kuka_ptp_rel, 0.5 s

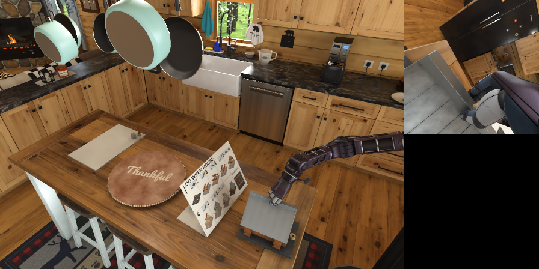R joints 60 28 -55 60 66 -48 -42, 670 -134 1138, 34 -17 -92, 55 83 5, 12, tips 11 26 104, 20 51 105, 6 52 105, -9 36 47, -18 35 43. Torso joints 913. Base. Camera 1045 600 2043, -7 -81 -58, -100 9 -1

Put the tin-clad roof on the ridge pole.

PTP_REL {A1 -0.04, A2 0.11, A3 0.12, A4 -0.32, A5 0.37, A6 0.09, A7 -0.59}
GRIP(0.5)
SET_middle({middle_x 0.1, middle_y 0.3, middle_z 1.1})
